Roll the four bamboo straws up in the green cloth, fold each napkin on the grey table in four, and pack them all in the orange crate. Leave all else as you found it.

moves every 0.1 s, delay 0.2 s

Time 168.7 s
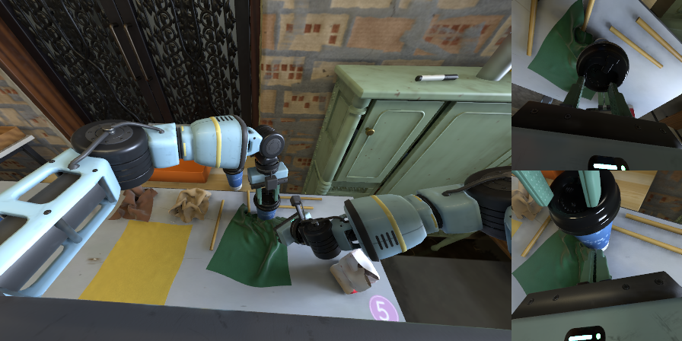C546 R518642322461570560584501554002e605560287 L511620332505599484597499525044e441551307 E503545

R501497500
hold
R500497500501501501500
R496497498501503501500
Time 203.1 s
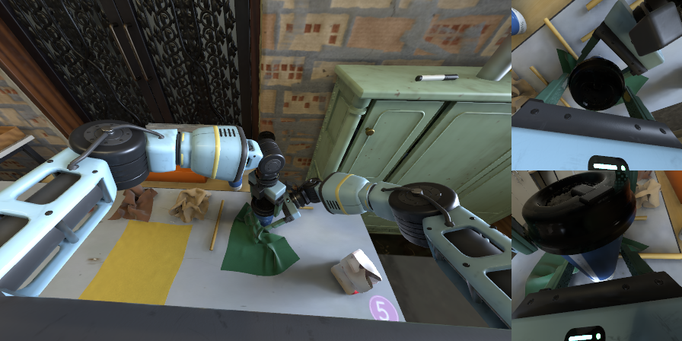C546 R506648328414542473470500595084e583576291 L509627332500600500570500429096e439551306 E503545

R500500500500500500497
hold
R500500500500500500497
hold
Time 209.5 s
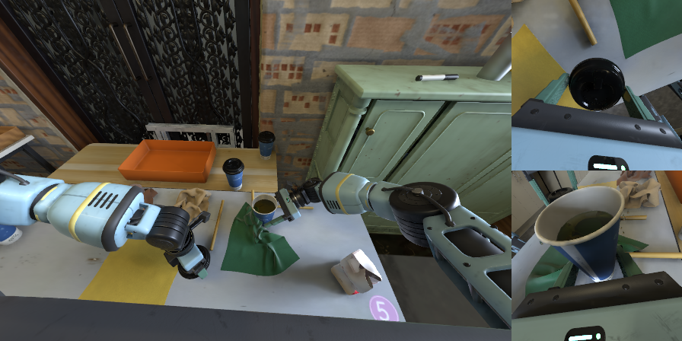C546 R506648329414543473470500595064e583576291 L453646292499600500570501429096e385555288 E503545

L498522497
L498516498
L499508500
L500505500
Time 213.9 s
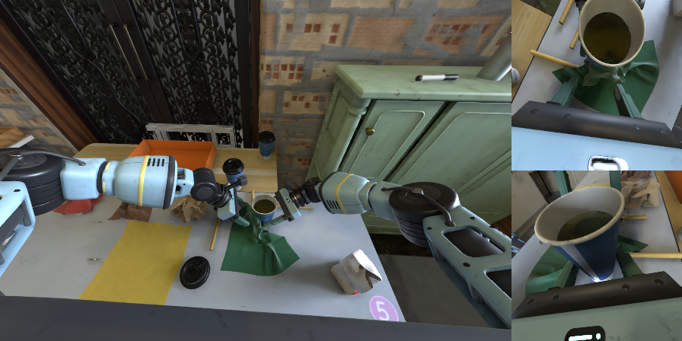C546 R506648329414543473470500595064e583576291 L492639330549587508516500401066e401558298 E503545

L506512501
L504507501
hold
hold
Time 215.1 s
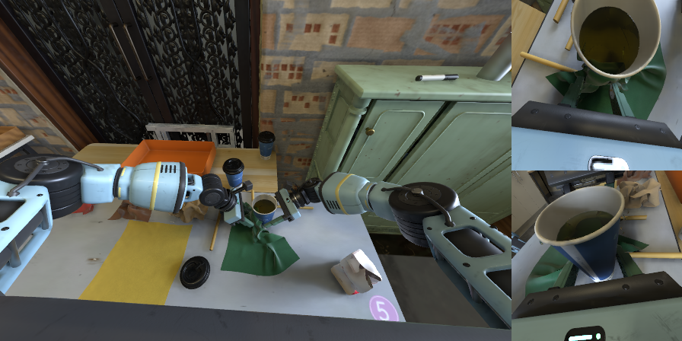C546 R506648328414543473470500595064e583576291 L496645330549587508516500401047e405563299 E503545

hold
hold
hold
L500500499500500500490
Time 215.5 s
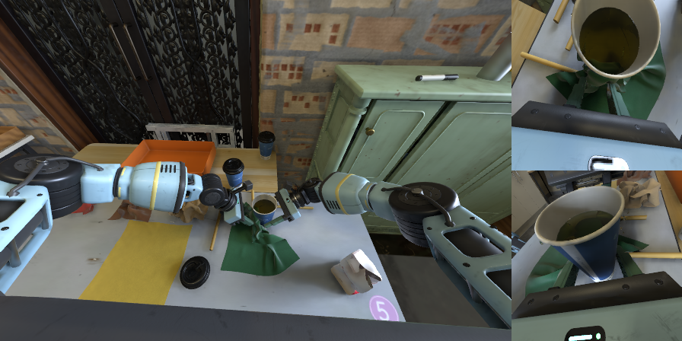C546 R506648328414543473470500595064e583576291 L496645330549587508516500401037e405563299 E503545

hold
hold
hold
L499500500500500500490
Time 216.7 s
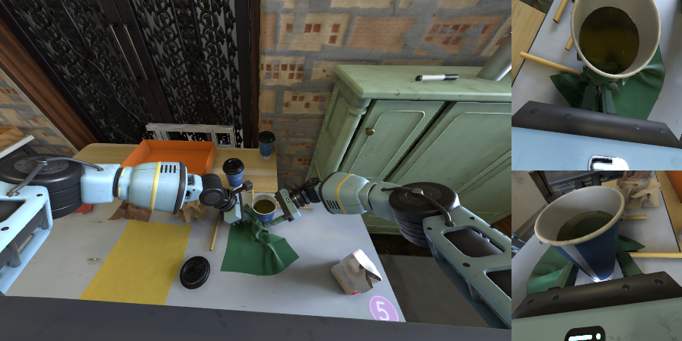C546 R506648328414543473470500595064e583576291 L496645330549587508516500401007e405563299 E503545

L500500500500500500495
hold
hold
hold
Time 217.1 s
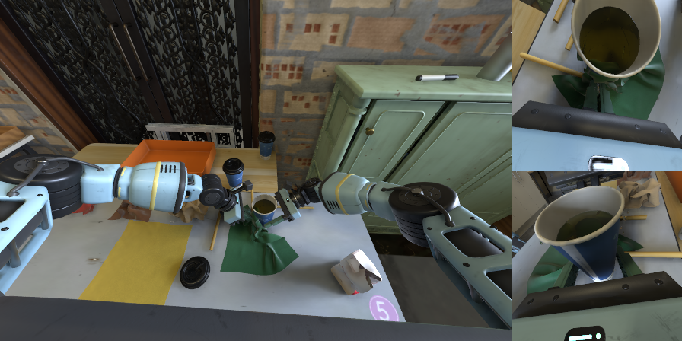C546 R506648328414543473470500595064e583576291 L496645330549587508516500401002e405563299 E503545

hold
hold
hold
hold
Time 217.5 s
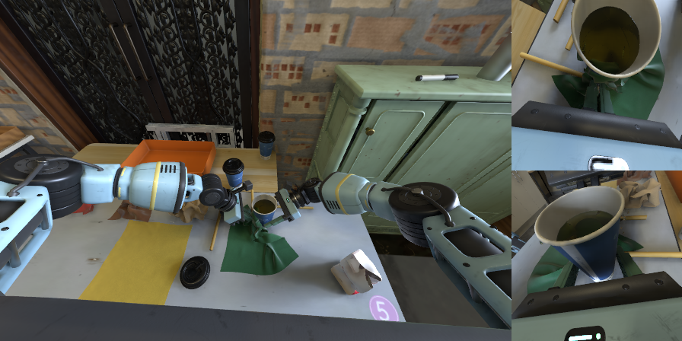C546 R506648328414543473470501595064e583576291 L496645330549587508516500401002e405563299 E503545

hold
hold
hold
hold
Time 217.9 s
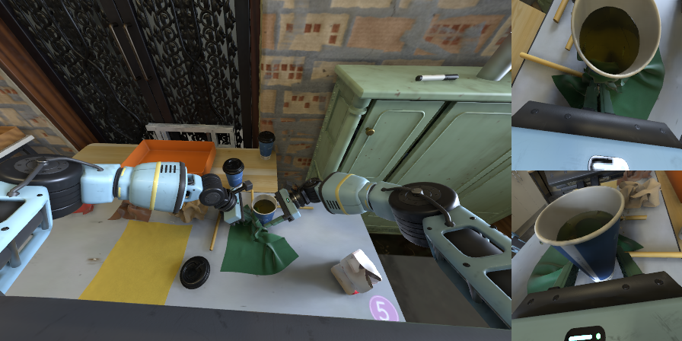C546 R506648328414543473470500595064e583576291 L496645330549587508516500401002e405563299 E503545

hold
hold
hold
hold
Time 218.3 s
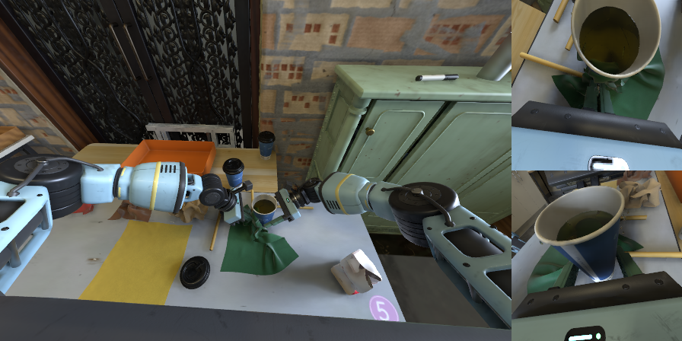C546 R506648328414543473470500595064e583576291 L496645330549587508516500401002e405563299 E503545

hold
hold
hold
hold
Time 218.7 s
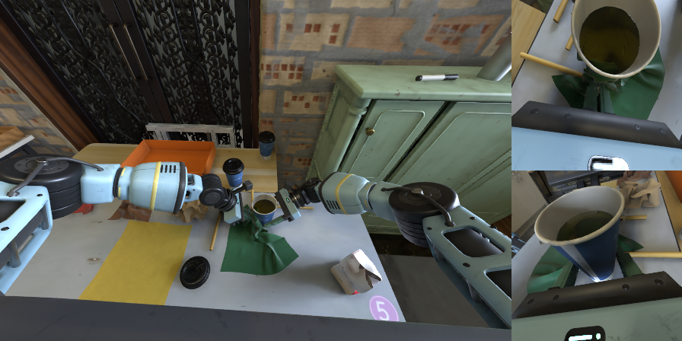C546 R506648328414543473470500595064e583576291 L496645330549587508516500401002e405563299 E503545

hold
hold
hold
hold
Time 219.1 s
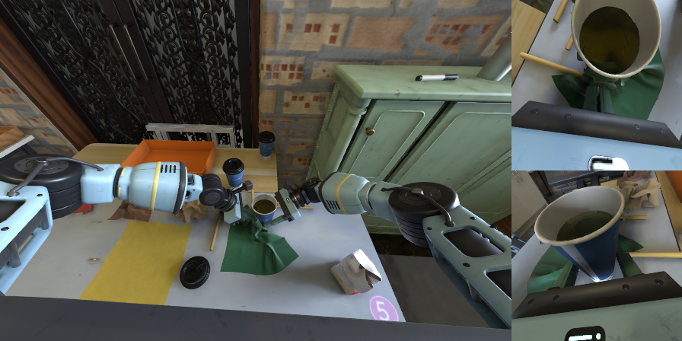C546 R506648328414543473470500595064e583576291 L496645330549587508516500401002e405563299 E503545

hold
hold
hold
hold
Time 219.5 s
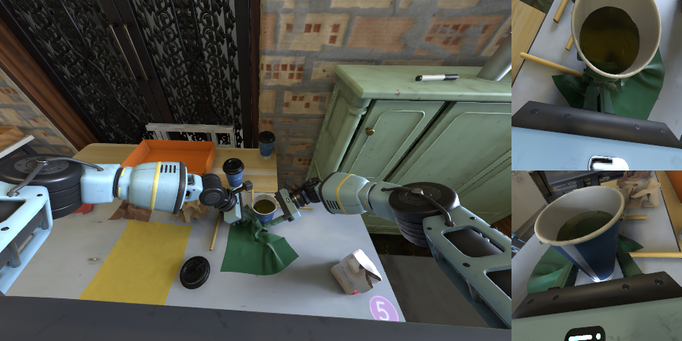C546 R506648328414543473470500595064e583576291 L496645330549587508516500401002e405563299 E503545

hold
hold
hold
hold
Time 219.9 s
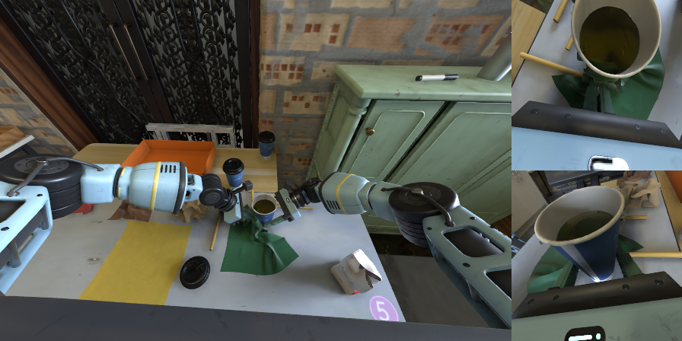C546 R506648328414543473470500595064e583576291 L496645330549587508516500401002e405563299 E503545

hold
hold
hold
hold
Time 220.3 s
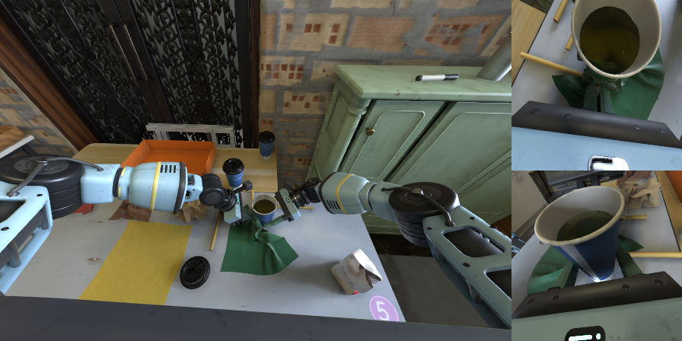C546 R506648328414543473470500595064e583576291 L496645330549587508516500401002e405563299 E503545

hold
hold
hold
hold
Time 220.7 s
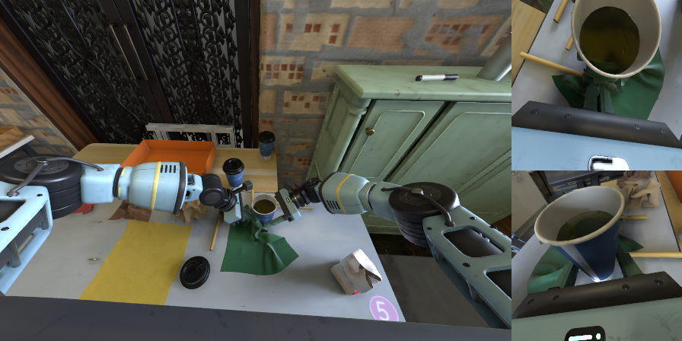C546 R506648328414543473470500595064e583576291 L496645330549587508516500401002e405563299 E503545

hold
hold
hold
hold
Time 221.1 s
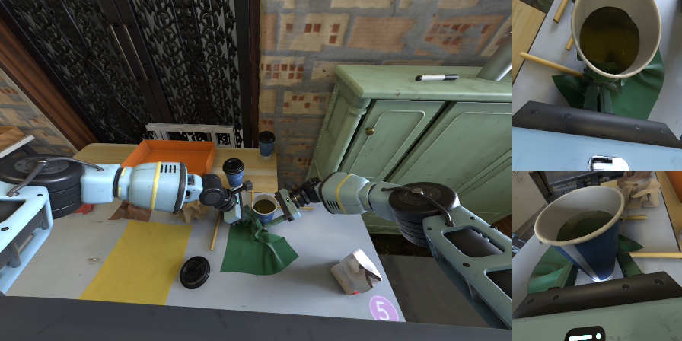C546 R506648328414543473470500595064e583576291 L496645330549587508516500401002e405563299 E503545

hold
hold
hold
hold
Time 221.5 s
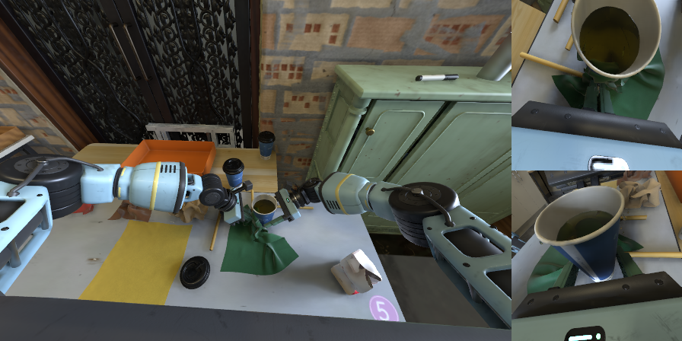C546 R506648328414543473470500595064e583576291 L496645330549587508516500401002e405563299 E503545

hold
hold
hold
hold
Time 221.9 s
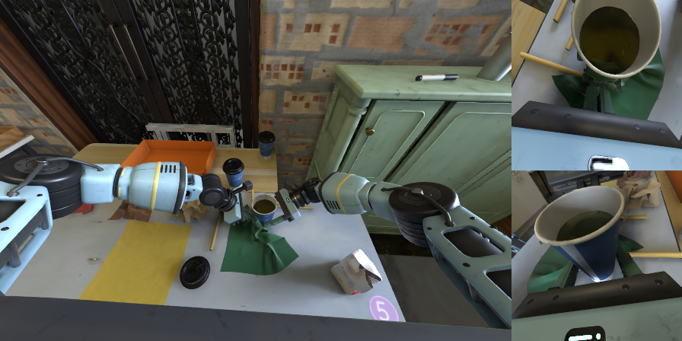C546 R506648328414543473470500595064e583576291 L496645330549587508516500401002e405563299 E503545

hold
hold
hold
hold
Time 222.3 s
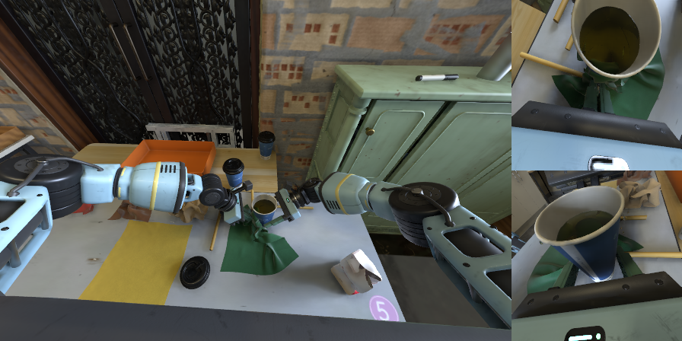C546 R506648328414543473470500595064e583576291 L496645330549587508516500401002e405563299 E503545

hold
L499494500
L498488500
L498486500
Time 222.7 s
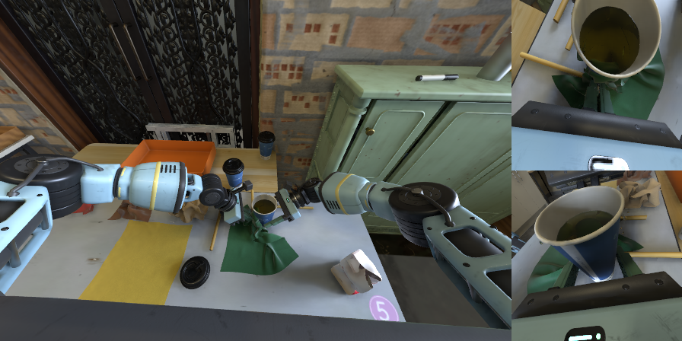C546 R506648328414543473470501595064e583576291 L496645330549587508516500401002e405563299 E503545

L499487499
L499491500e498492501
hold
hold
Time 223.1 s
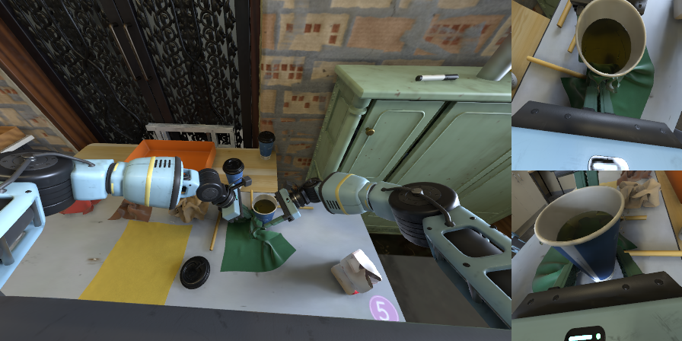C546 R506648328414542473470500595064e583576291 L495639330549587508516500401002e404560299 E503545

hold
hold
hold
L500496500
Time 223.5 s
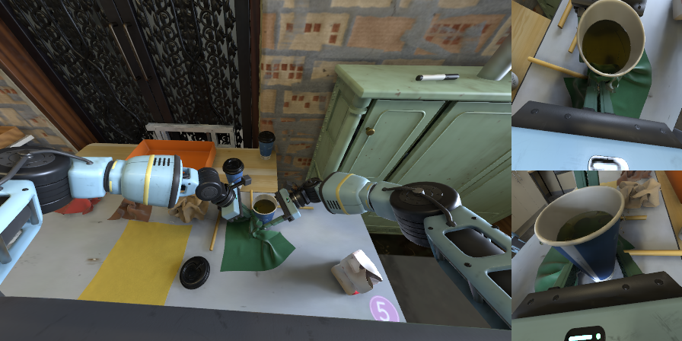C546 R506648328414543473470500595064e583576291 L495639330549587508516500401002e404558299 E503545

L499492500
L498489500
L499491499
L500494500
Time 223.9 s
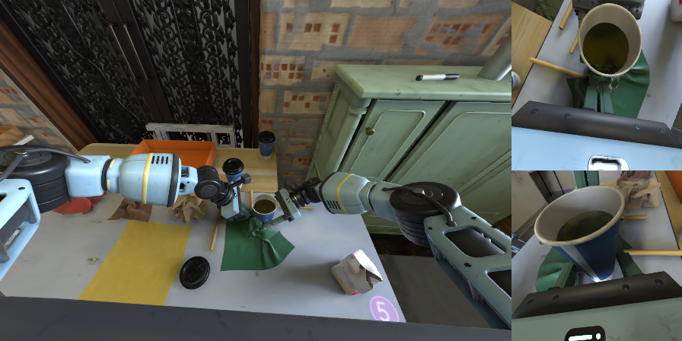C546 R506648328414542473470500595064e583576291 L495636330549587508516500401002e403558299 E503545

L500498500
hold
hold
L499496500
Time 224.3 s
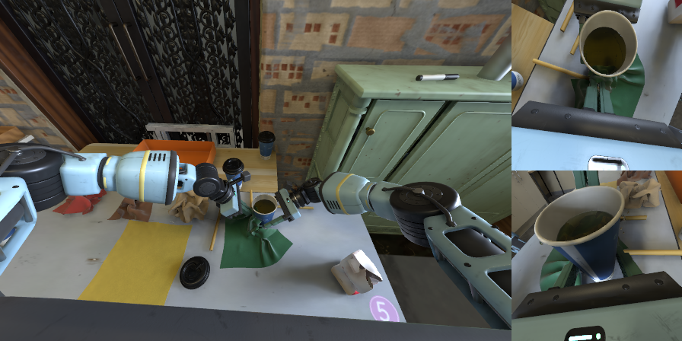C546 R506648328414542473470500595064e583576291 L495634330549587508516500401002e402556298 E503545

L499493500
L499491500
L499492500
L499495500
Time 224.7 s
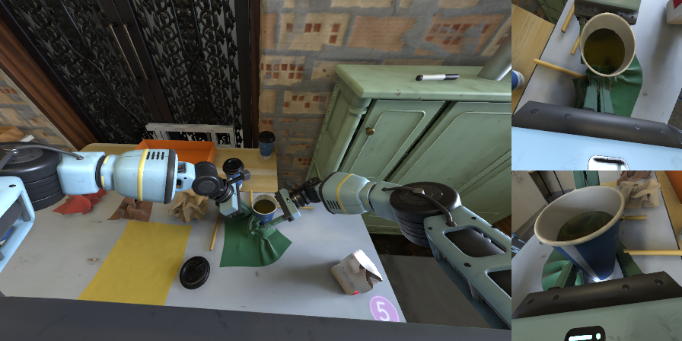C546 R506648328414542473470500595064e583576291 L495633330549587508516500401002e402556298 E503545

hold
hold
L499496500
L499493500
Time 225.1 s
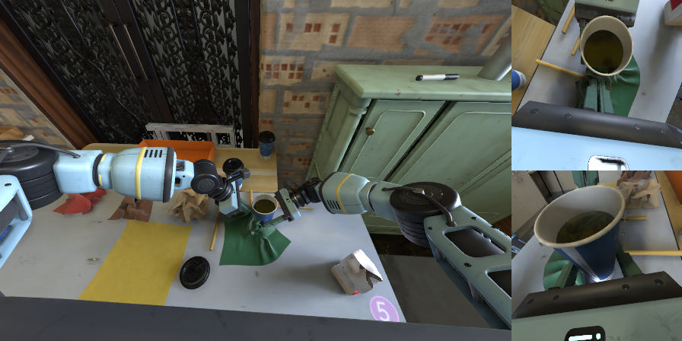C546 R506648328414542473470500595064e583576291 L494631330549587508516500401002e401555298 E503545

L499491500
L499492500
L499494500
hold
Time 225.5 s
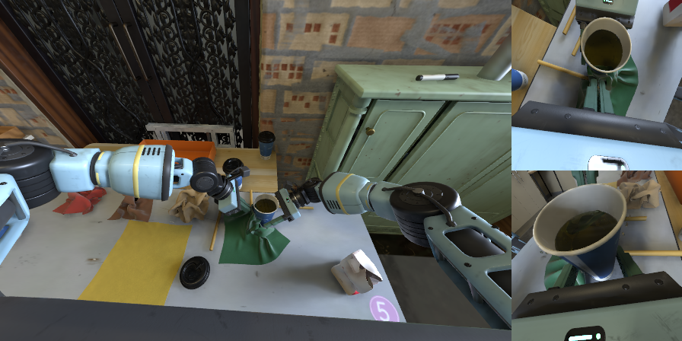C546 R506648328413542473470500595064e583576291 L494629330549587508516500401002e401554298 E503545

hold
hold
hold
hold
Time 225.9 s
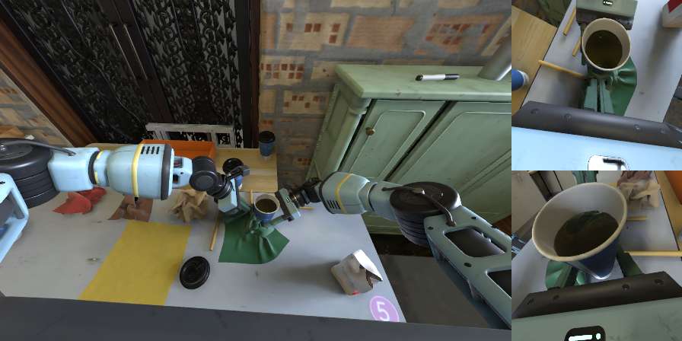C546 R506648328413542473470500595064e583576291 L494629330549587508516500401002e401553298 E503545

hold
hold
hold
hold
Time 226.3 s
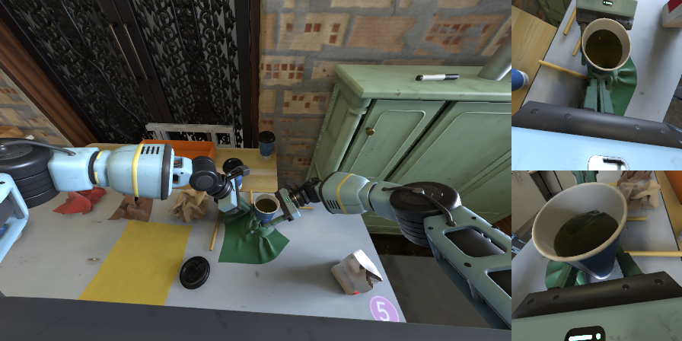C546 R506648328413542473470500595064e583576291 L494629330549587508516500401002e401553298 E503545

hold
hold
hold
hold
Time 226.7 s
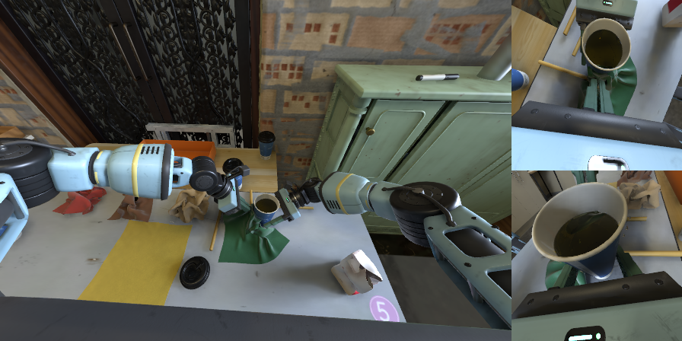C546 R506648328413542473470500595064e583576291 L494629330549587508516500401002e401553298 E503545

hold
hold
hold
hold
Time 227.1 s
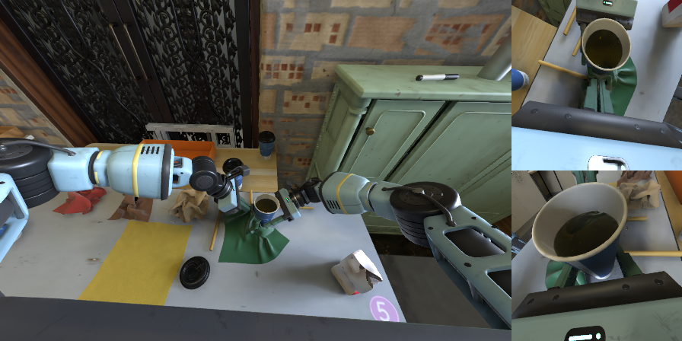C546 R506648328413542473470500595064e583576291 L494629330549587508516500401002e401553298 E503545

hold
hold
hold
hold
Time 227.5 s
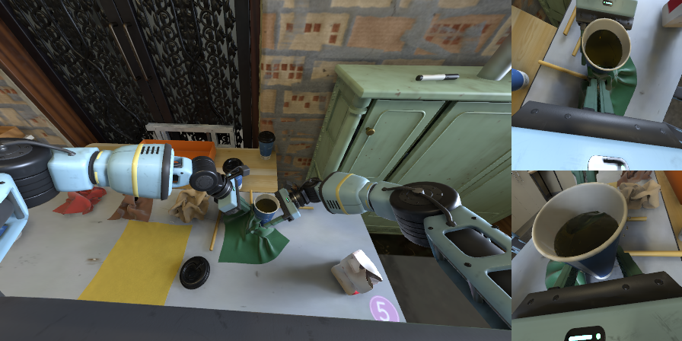C546 R506648328413542473470500595064e583576291 L494629330549587508516500401002e401553298 E503545

hold
hold
hold
hold
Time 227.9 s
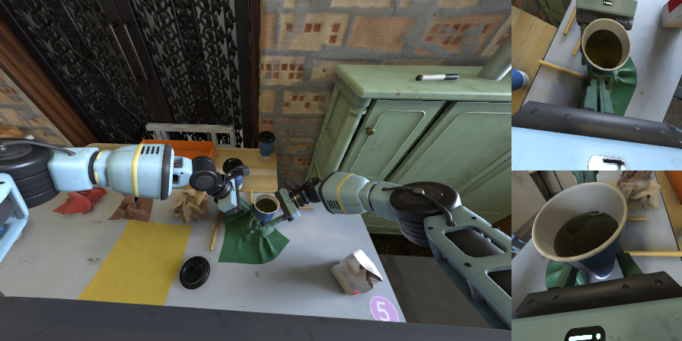C546 R506648328413542473470500595064e583576291 L494629330549587508516500401002e401553298 E503545

hold
hold
hold
hold
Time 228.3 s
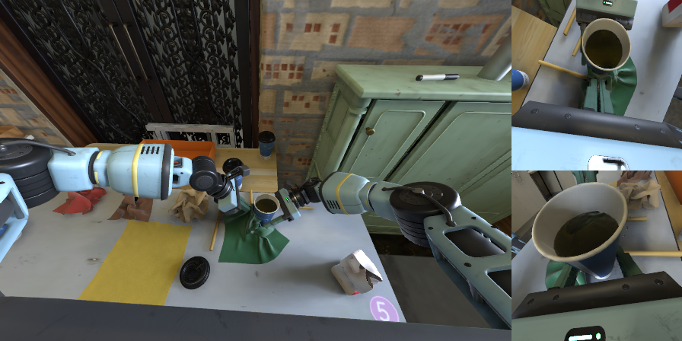C546 R506648328413542473470500595064e583576291 L494629330549587508516500401002e401553298 E503545

hold
hold
hold
hold
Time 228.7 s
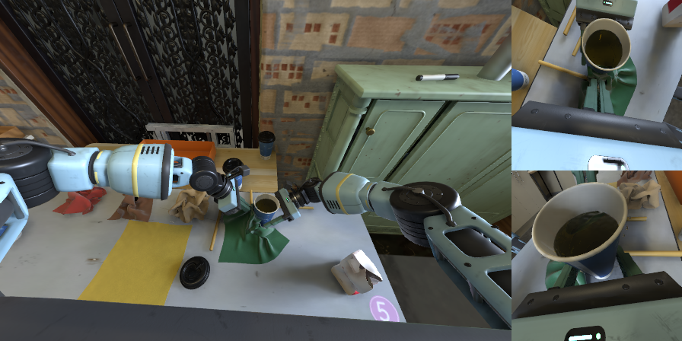C546 R506648328413542473470500595064e583576291 L494629330549587508516500401002e401553298 E503545

hold
hold
hold
hold
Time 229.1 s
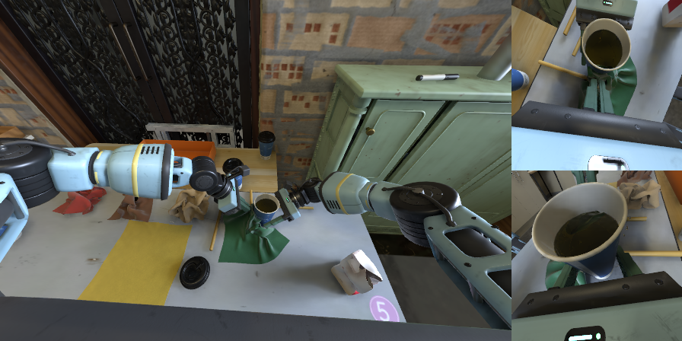C546 R506648328413542473470500595064e583576291 L494629330549587508516500401002e401553298 E503545

hold
hold
hold
hold
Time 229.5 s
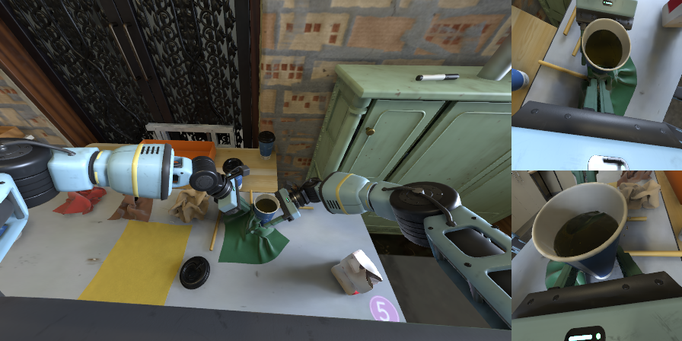C546 R506648328413542473470500595064e583576291 L494629330549587508516500401002e401553298 E503545

hold
hold
hold
hold
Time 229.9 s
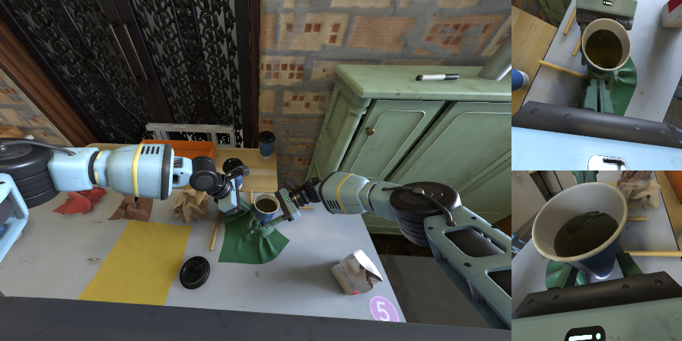C546 R506648328413542473470500595064e583576291 L494629330549587508516500401002e401553298 E503545

hold
hold
hold
hold
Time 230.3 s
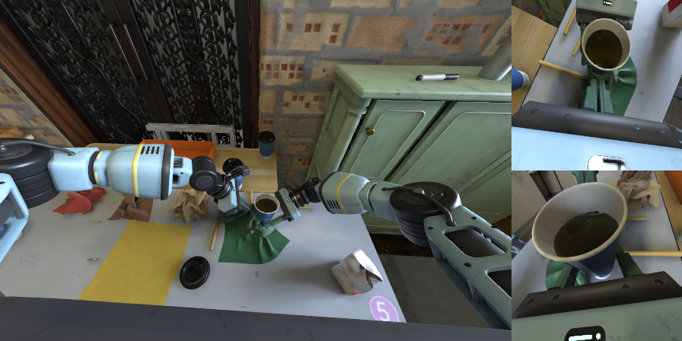C546 R506648328413542473470500595064e583576291 L494629330549587508516500401002e401553298 E503545

hold
hold
hold
hold
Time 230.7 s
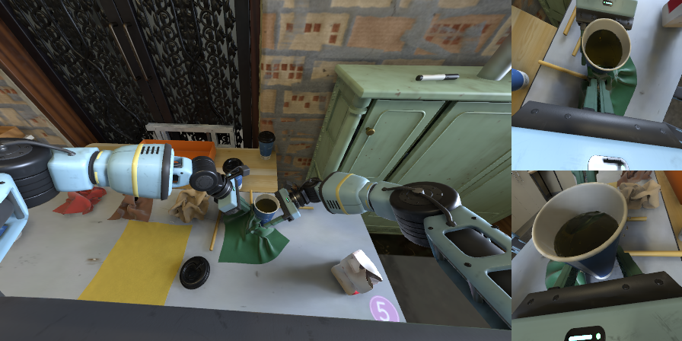C546 R506648328413542473470500595064e583576291 L494629330549587508516500401002e401553298 E503545

hold
hold
hold
hold
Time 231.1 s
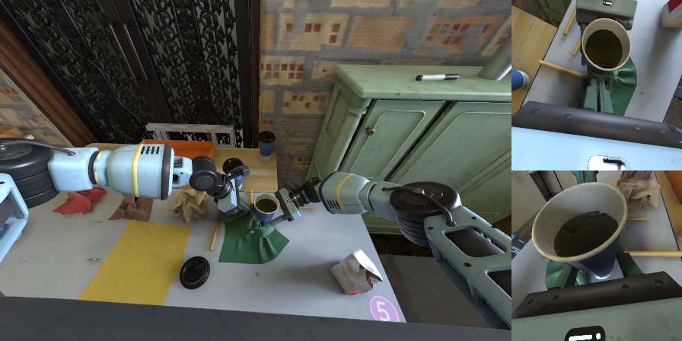C546 R506648328413542473470500595064e583576291 L494629330549587508516500401002e401553298 E503545

hold
hold
hold
hold
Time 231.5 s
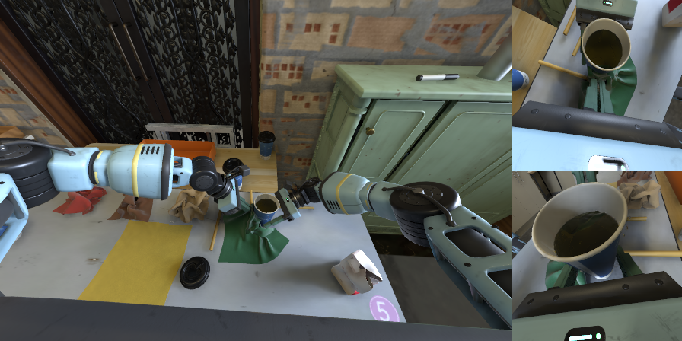C546 R506648328413542473470500595064e583576291 L494629330549587508516500401002e401553298 E503545

hold
hold
hold
hold
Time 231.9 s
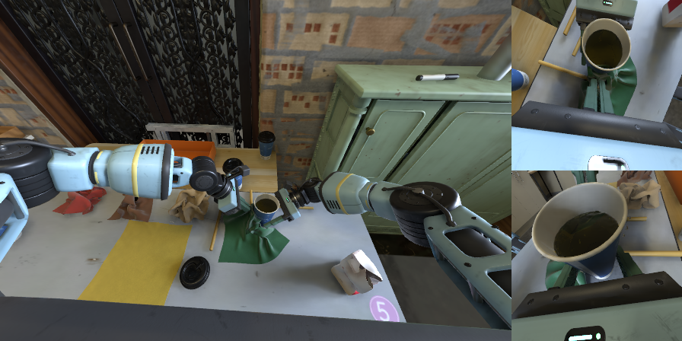C546 R506648328413542473470500595064e583576291 L494629330549587508516500401002e401553298 E503545

hold
hold
hold
hold
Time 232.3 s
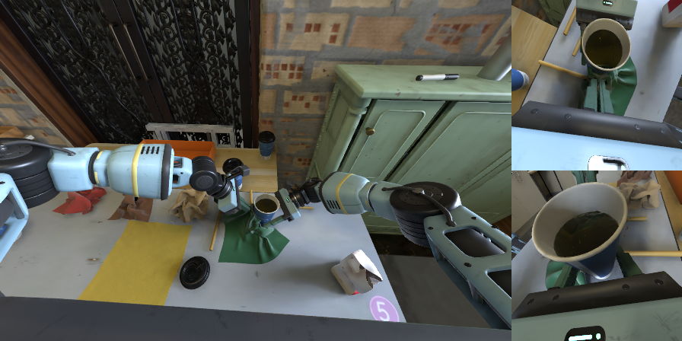C546 R506648328413542473470500595064e583576291 L494629330549587508516500401002e401553298 E503545

hold
hold
hold
hold
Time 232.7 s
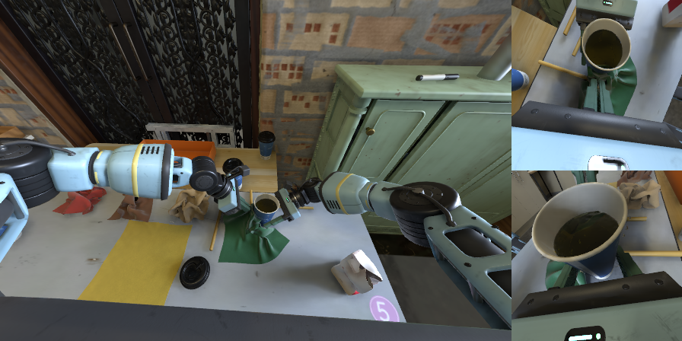C546 R506648328413542473470500595064e583576291 L494629330549587508516500401002e401553298 E503545

hold
hold
hold
hold
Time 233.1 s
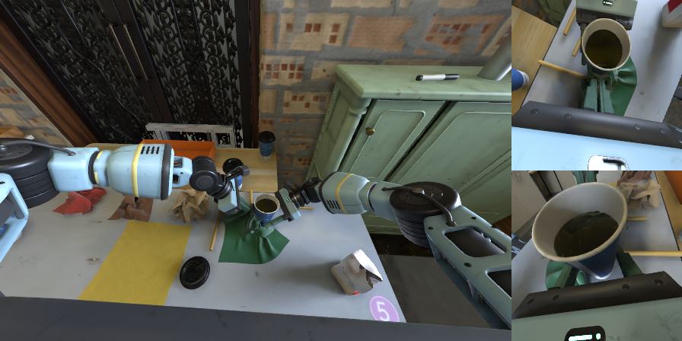C546 R506648328413542473470500595064e583576291 L494629330549587508516500401002e401553298 E503545

hold
hold
hold
hold
